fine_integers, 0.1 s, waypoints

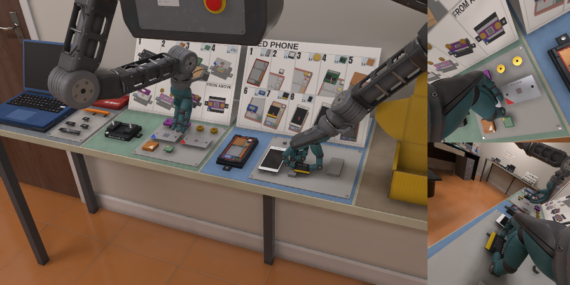R 110 -208 3, -13 4 -99, -17 98 6, 23, tips 17 20 107, 17 72 108, 6 44 67, -10 41 59. L 154 193 54, -64 0 -77, -75 -24 62, 15, tips 15 -32 124, 21 -62 126, 4 -62 125, -12 -63 122. Camera -881 -403 743, 77 36 -54, 38 -92 -7
11020,-20817,324,2630,-29982,-750,2277,1672,2019,10663,1694,7231,10763,646,4361,6695,-987,4077,5911,15354,19275,5412,20653,-16154,-7459,1503,1491,-3176,12403,2103,-6194,12553,409,-6166,12499,-1249,-6275,12174

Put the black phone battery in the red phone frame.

11021,-20817,724,2612,-29916,-686,803,1729,2713,10447,1704,6552,10619,646,4361,6395,-986,4154,5785,15337,19297,5404,20642,-16014,-7444,1566,1467,-3109,12377,2099,-6191,12477,410,-6183,12506,-1250,-6237,12176
